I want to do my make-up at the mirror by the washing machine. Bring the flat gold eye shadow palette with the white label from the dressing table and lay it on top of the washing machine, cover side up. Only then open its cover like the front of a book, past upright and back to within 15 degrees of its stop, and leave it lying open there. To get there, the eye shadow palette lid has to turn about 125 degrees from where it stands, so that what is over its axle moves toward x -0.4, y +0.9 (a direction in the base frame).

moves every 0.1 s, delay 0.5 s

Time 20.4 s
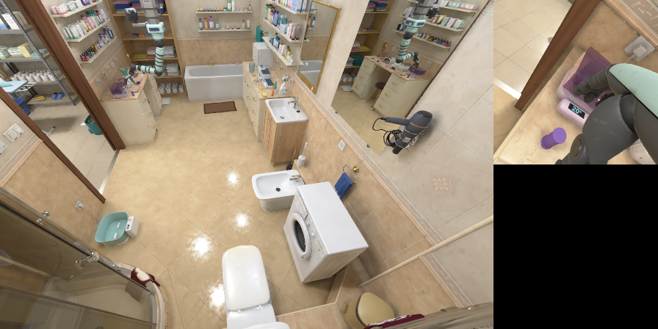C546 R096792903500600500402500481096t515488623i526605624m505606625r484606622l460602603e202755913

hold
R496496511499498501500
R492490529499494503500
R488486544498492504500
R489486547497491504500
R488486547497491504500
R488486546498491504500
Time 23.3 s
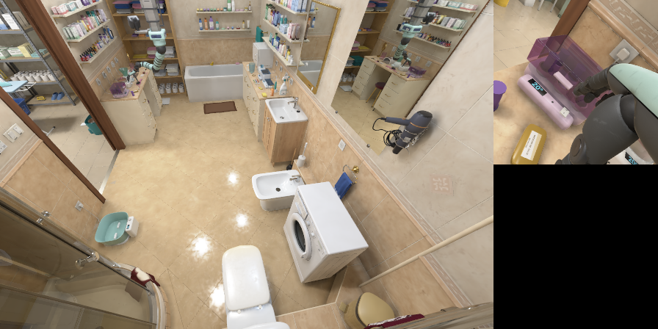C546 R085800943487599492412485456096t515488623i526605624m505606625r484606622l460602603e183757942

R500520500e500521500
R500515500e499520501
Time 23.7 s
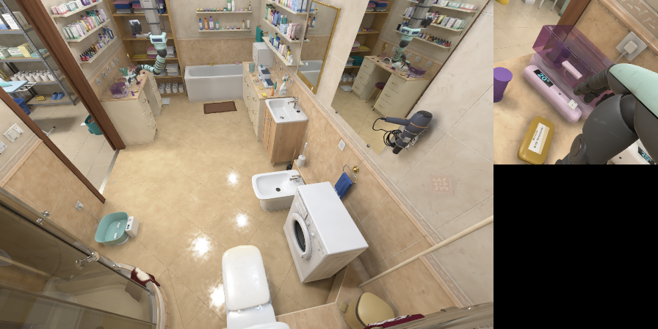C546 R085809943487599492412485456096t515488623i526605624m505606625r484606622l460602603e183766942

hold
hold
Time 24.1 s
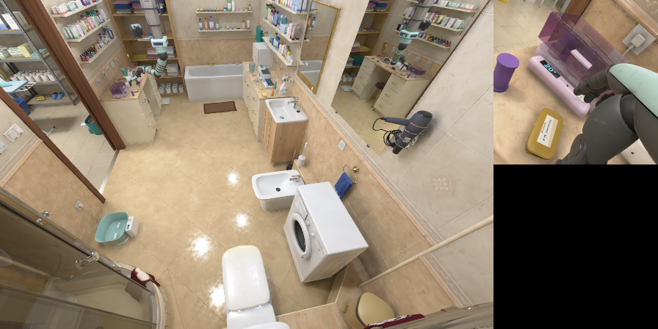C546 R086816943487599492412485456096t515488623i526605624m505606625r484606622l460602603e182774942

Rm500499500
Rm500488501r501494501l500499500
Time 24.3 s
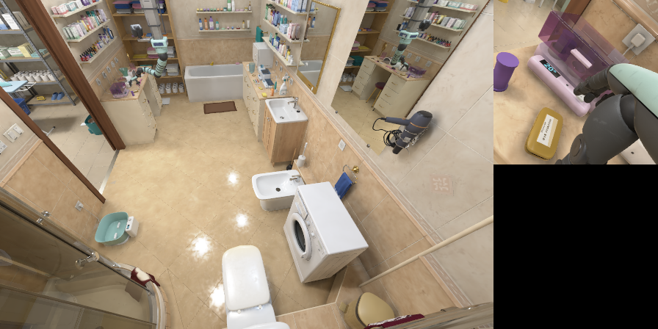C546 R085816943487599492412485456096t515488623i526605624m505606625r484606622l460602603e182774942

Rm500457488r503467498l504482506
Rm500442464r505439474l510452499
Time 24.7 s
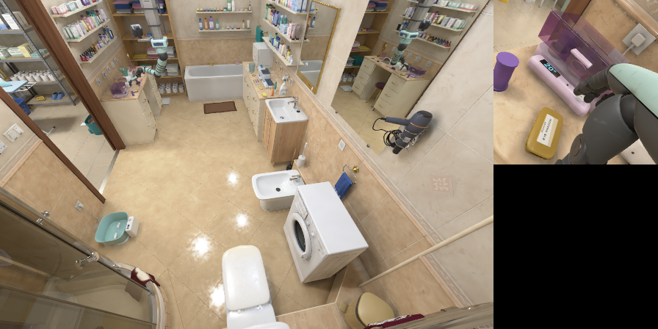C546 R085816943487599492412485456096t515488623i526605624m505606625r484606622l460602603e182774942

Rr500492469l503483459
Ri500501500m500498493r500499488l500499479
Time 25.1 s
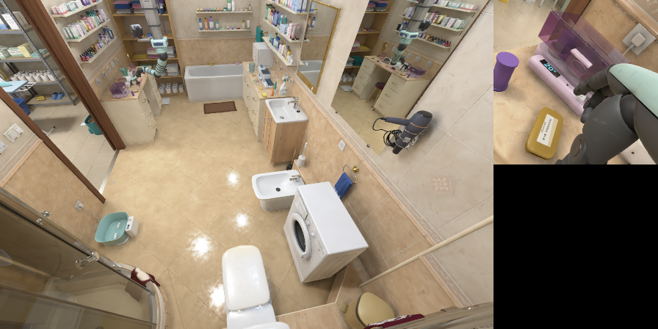C546 R085816943487599492412485456074t515488623i526605625m505548594r489547598l470554602e182774942

R487521490503501496500r500500499
R483532486504501494500
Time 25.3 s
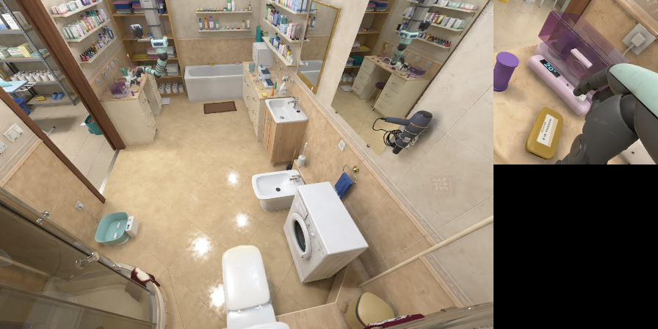C546 R085816943487599492412485456071t515488623i526604625m505544579r489540571l473537567e182774942

R488536489504501494500
R495533496504501495500
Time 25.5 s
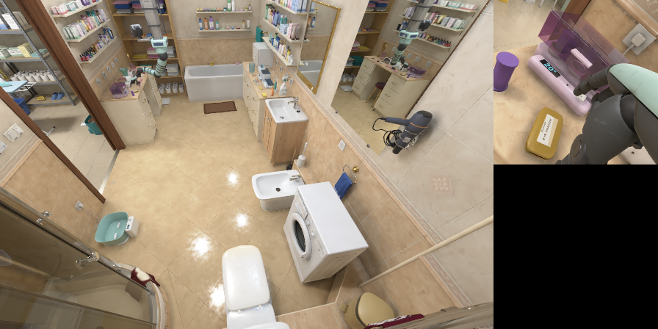C546 R085816943487599492412485456072t515488623i526606624m505543576r489540567l473537561e182774942

R499525498503500496500
R499514499502500498500
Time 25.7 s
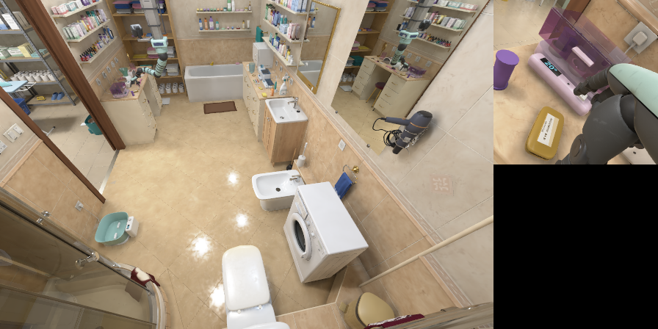C546 R083820942490599493411488456072t515488623i526605625m505544574r489540566l473537560e181773940

R499506500
hold
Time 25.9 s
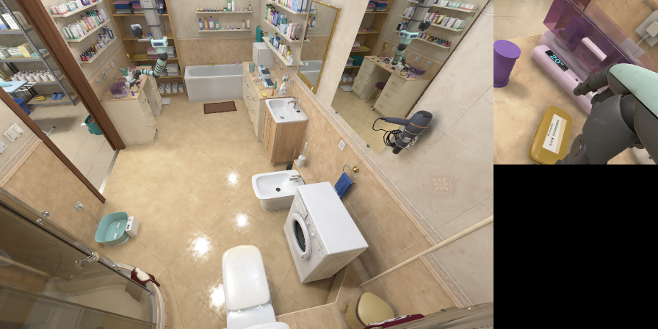C546 R080828939495600496410494456072t515488623i526605625m505544574r489540566l473537560e178773938

hold
hold
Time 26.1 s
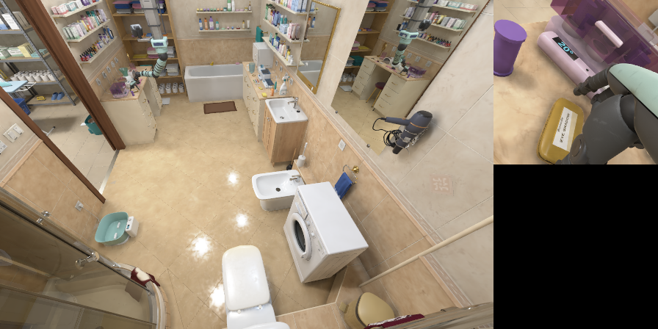C546 R080833939498600498410498456072t515488623i526605625m505544574r489540566l473537560e177772937

Rt500503501i500497501
Rt500505501i500495501
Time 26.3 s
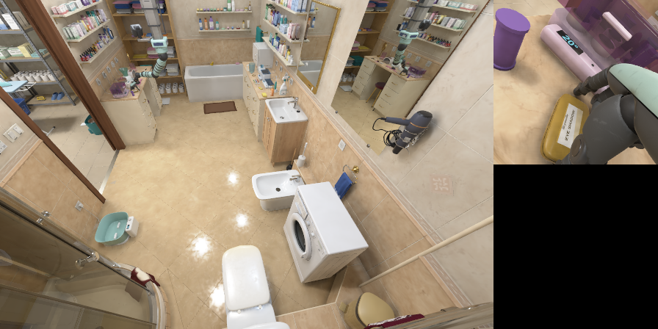C546 R080835939499600499410498456072t515488623i526605625m505544574r489540566l473537560e177772936

hold
Rt500504500i500495500
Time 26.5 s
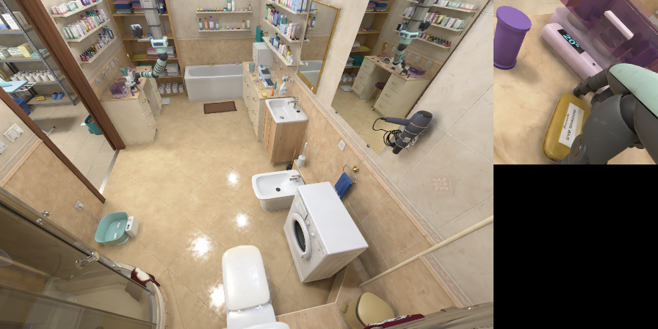C546 R080835939499600499410498456072t515488623i526605625m505544574r489540566l473537560e177772936

Rt500506500i500495500
Rt500507500i500495500
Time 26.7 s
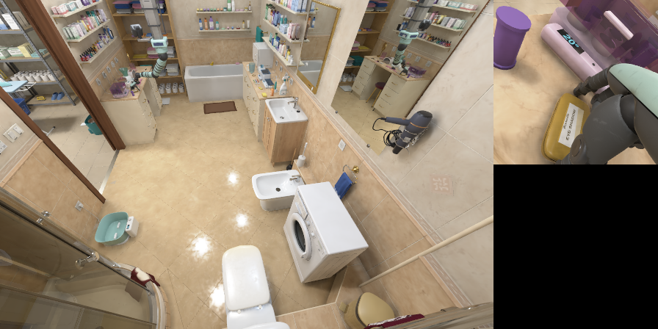C546 R080835939499600499410498456071t515488623i526605625m505544574r489540566l473537560e177772936

Rt500507500i500495500
Rt500507500i500495500
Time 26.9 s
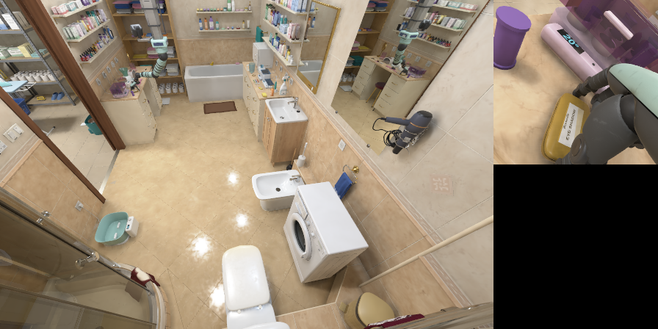C546 R080835939499600499410498456065t515492624i525600626m505544574r489540566l473537560e177772936

Rt500505501i500497501
R500500500t500510501i499491501m500500498r500500498l500501498
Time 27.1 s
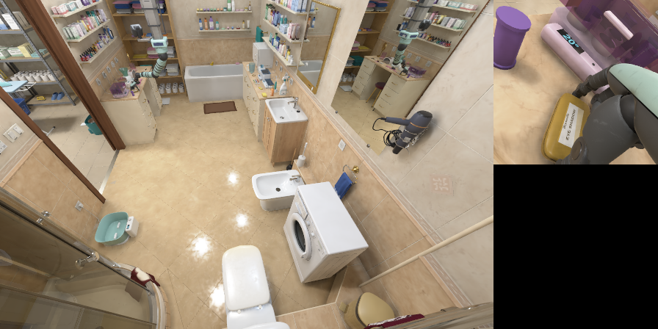C546 R080835939499600499410498456061t515494624i525597626m505544574r489540566l473537560e177772936

Rt501515501i499485501m500500497r500500497l500500497
Rt501517501i499484501m500500497
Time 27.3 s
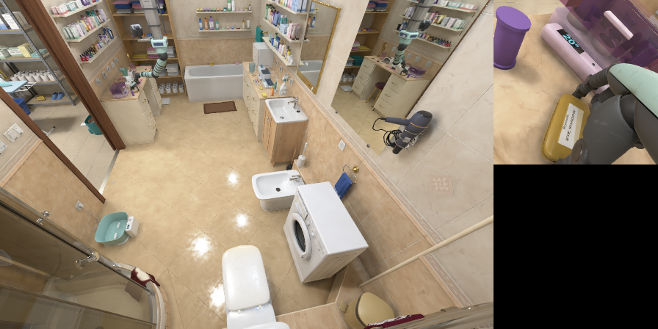C546 R080835939499600499410498456056t515498624i525595626m505544574r489540566l473537560e177772936

R500498500t501517501m500500497r500500497l500500498
R500492500m500500497r500500497l500500498
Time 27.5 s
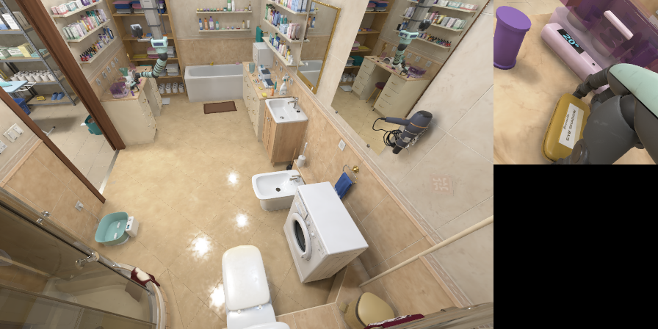C546 R080835939499600499410499456055t515499624i525595625m505544574r489540566l473537560e177772936

R502482500500502500500i499484501m500500497l500500498
R507470499500505500500m500500497r500500497l500500498
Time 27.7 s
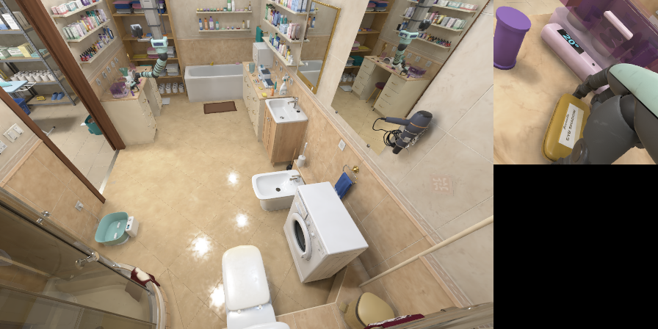C546 R080835939499600499410499456054t515499624i525594626m505544573r489540564l473538558e177772936

R515467497500508500500
R521475496500513500500t503516501m500500497r500501497l500501498
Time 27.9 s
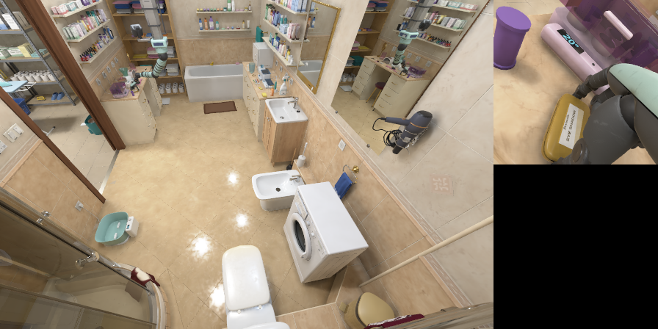C546 R080835939499600499410499456054t514500624i525594626m505544571r489540563l473537557e177772936

R525482496500516500500
R526484495499516499500m500500497r500501498l500501498
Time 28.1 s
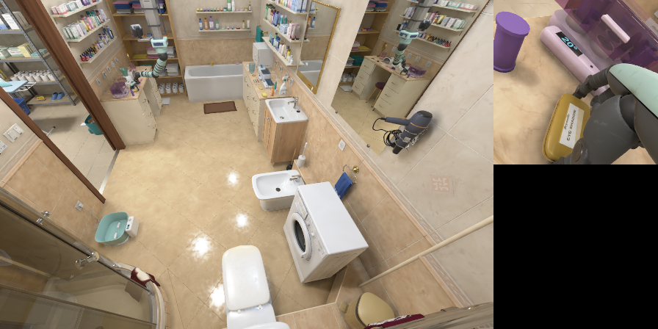C546 R080831939499600499409498458053t514500624i525594626m505544569r489540561l473538555e178773936

R525484495499516499500
R525484496500516500500
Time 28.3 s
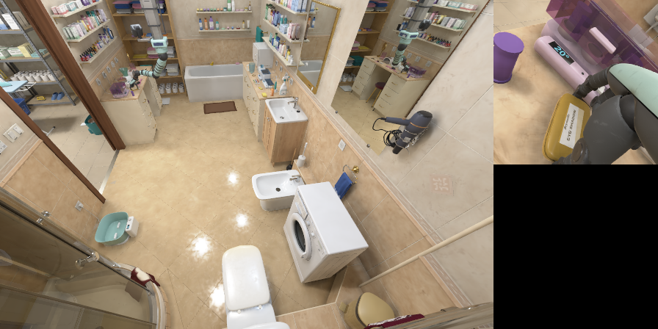C546 R083823938498600500407498463053t514500624i525594626m505544567r489540559l473538554e181775935

R521487496500513500500m500501499r500501499l500501499
R510493498
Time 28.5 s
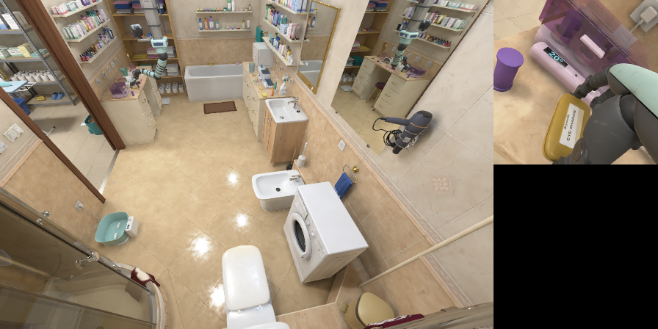C546 R089819937498600500403498475054t515500624i525594626m505544565r488541558l473538553e186780932

hold
R499500500500500499500
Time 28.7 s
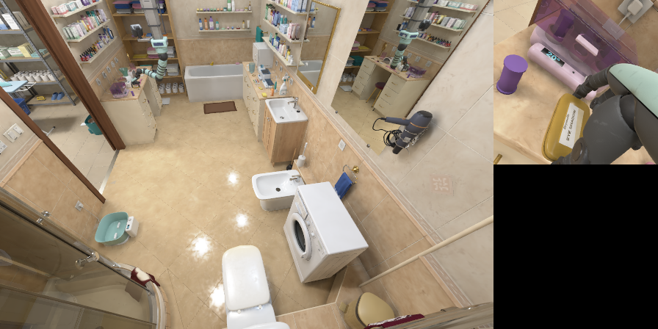C546 R094815937498600499401498487054t515500624i525594626m505544564r488541557l473539552e191783930

hold
hold
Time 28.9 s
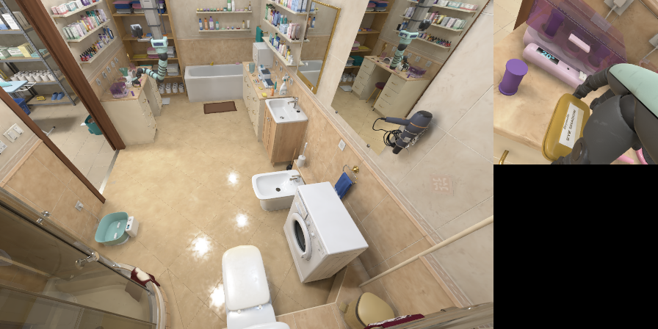C546 R099813935498600500400498497054t515500624i525594626m505544563r488541557l473539552e195786928

hold
B499503501
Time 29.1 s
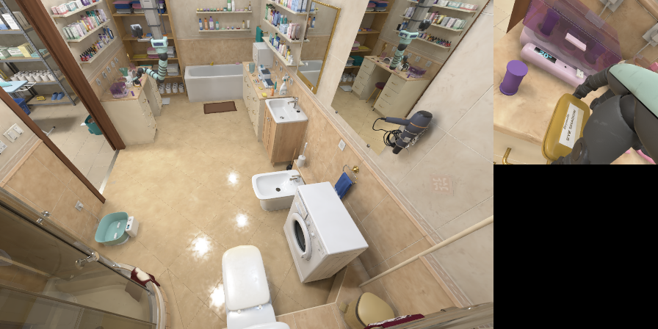C546 R100812935498600500400498498054t515500624i525594626m505545563r488542556l472540551e195786928

B498508503
B497512505
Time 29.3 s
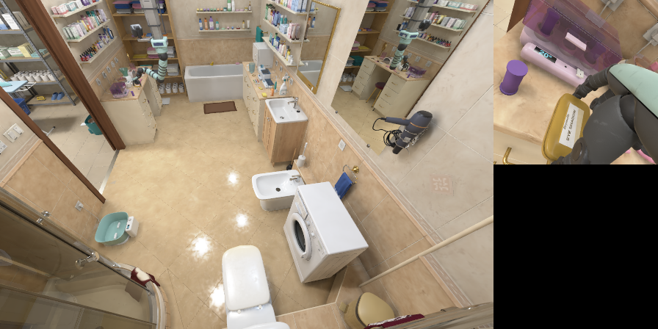C546 R100812935498600500400498499054t515500624i525594626m505545563r488542556l472540551e194786928

B496516507
B494520509
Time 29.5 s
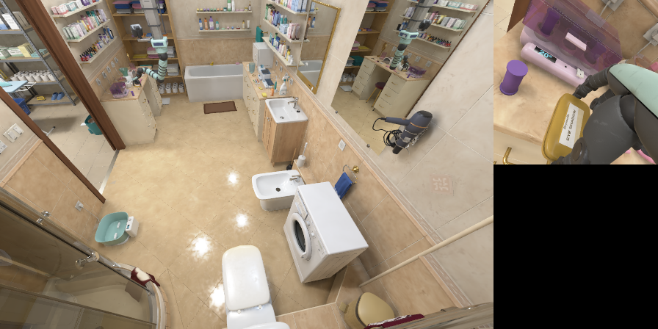C546 R100812935498600500400498499054t515500624i525594626m505545563r488542556l472540551e194786928

B493524511
B492528512
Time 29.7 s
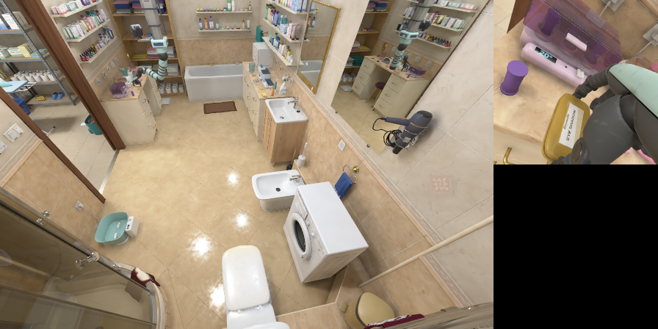C546 R100812934499600500400499498054t515500624i525594626m505545563r488542556l472540551e195786927

R500500500 B491531513
B490535515
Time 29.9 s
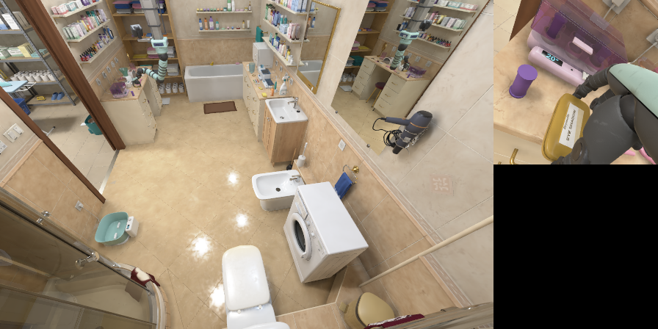C546 R101812929499600500400499497054t515500624i525594626m505545563r488542556l472540551e196786923

B489538517
B488542519
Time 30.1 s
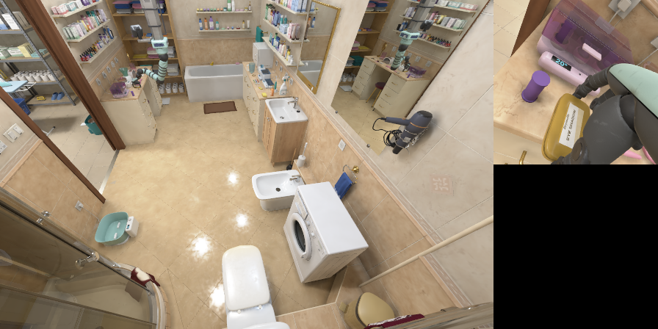C546 R104812922499600500400499495054t515500624i525594626m505545563r488542556l472540551e198786918

B487545520
B486548521
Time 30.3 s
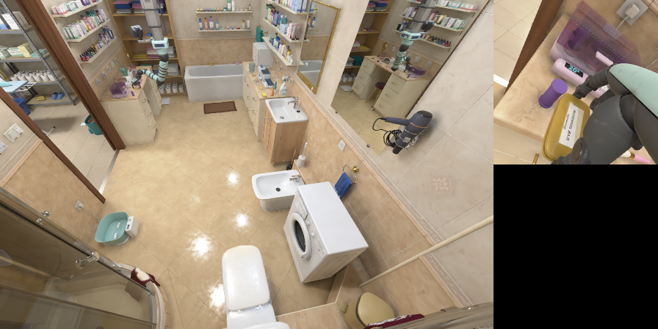C546 R106812913499600500400499493054t515500624i525594626m505545563r488542556l472540551e201786911

B485551522
B484554524
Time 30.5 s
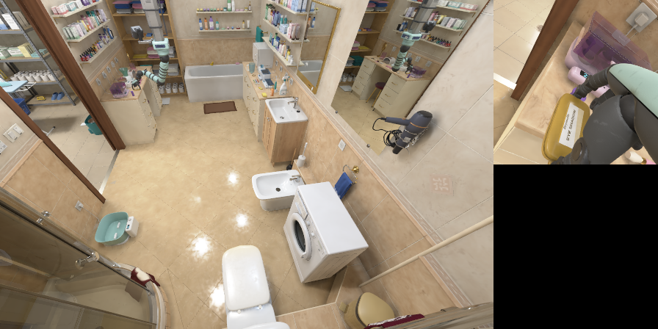C546 R110812902499600500400499491054t515500624i525594626m505545563r488542556l472540551e205786902

B483557525
B482559526
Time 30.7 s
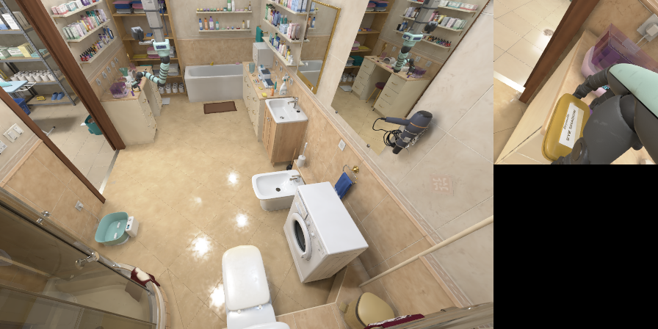C546 R115812889499600500401499488054t515500624i525594626m505545563r488542556l472540551e210786892

B482561527
B481564528
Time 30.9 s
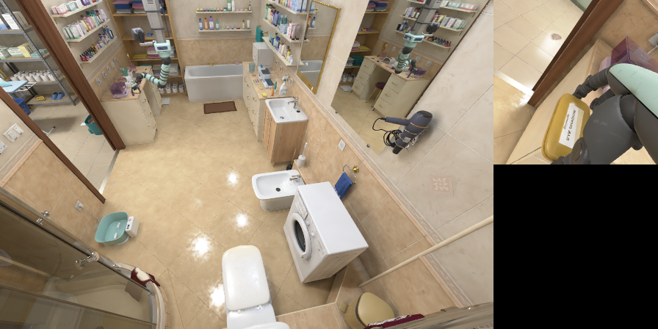C546 R121812875499600500401499485054t515500624i525594626m505545563r488542556l472540551e216786881

B480566528
B480567529
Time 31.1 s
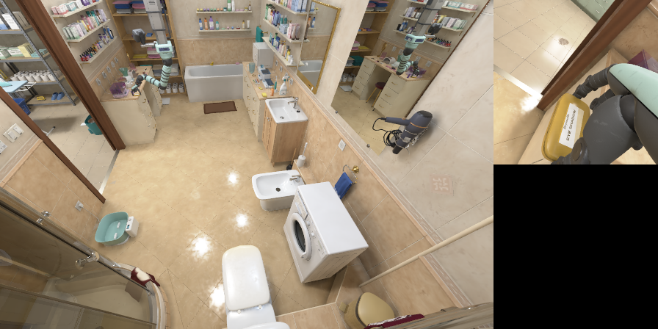C546 R128812859499600500402499481054t515500624i525594626m505545563r488542556l472540551e223786869

B480568530
B479569531
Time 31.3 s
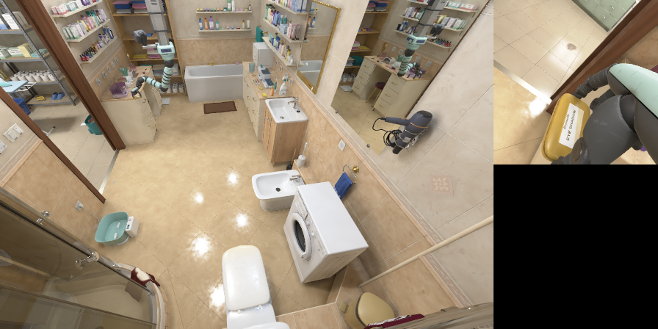C546 R137812843499600500403499477054t515500624i525594626m505545563r488542556l472540551e231786856

B478570531
B478571531
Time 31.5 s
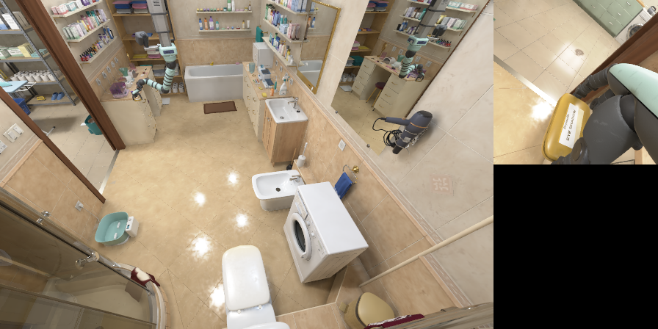C546 R147812825499600499404499473054t515500624i525594626m505545563r488542556l472540551e240786843

B479571531
B479572531
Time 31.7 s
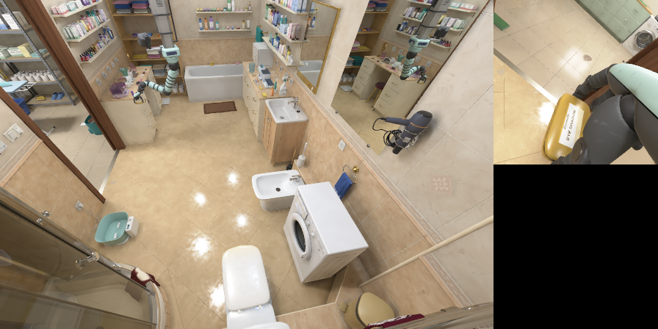C546 R158812807499600499405499468054t515500624i525594626m505545563r488542556l472540551e250786829

B478571531
B478571531
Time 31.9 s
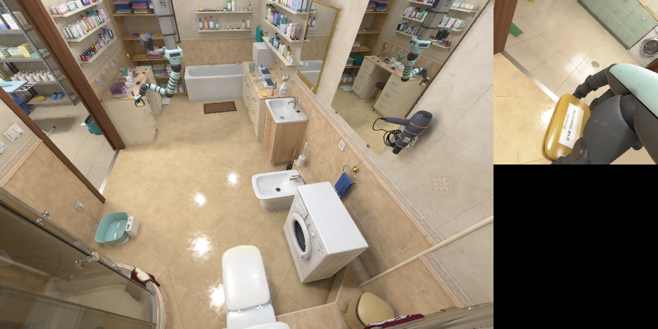C546 R171812789499600499407499464054t515500624i525594626m505545563r488542556l472540551e261786816

B478571532
B479571531
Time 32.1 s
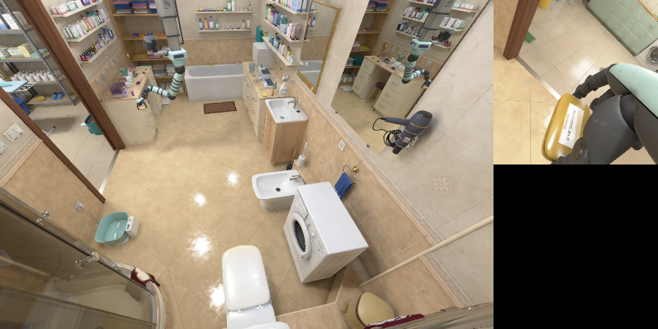C546 R184812772499600499409499459054t515500624i525594626m505545563r488542556l472540551e273786802

B479569530
B480568530
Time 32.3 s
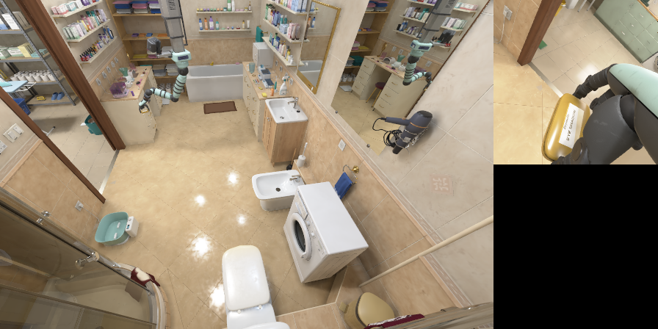C546 R198812755499600499411499455054t515500624i525594626m505545563r488542556l472540551e286786790

B480567530
B480565529
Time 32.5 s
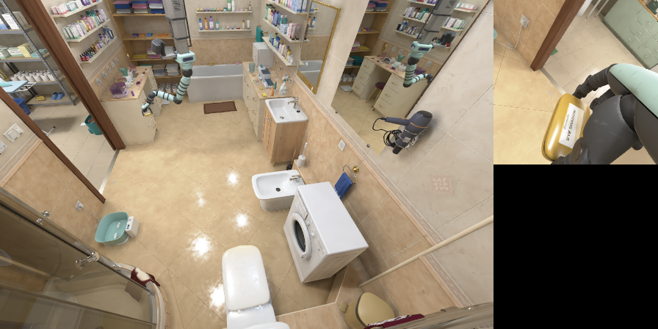C546 R213812739499600499413499451054t515500624i525594626m505545563r488542556l472540551e299786778

B481563528
B482561526
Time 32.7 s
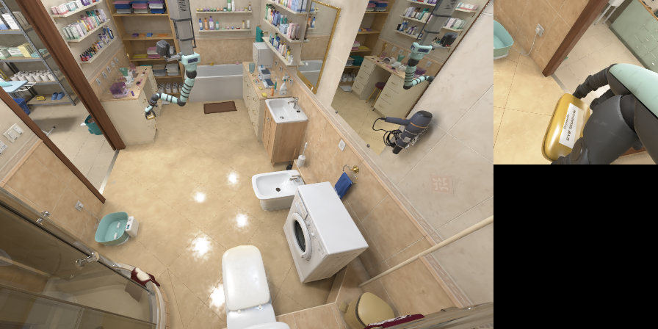C546 R229812724499600499415499447054t515500624i525594626m505545563r488542556l472540551e313786767

B482560526
B483557525
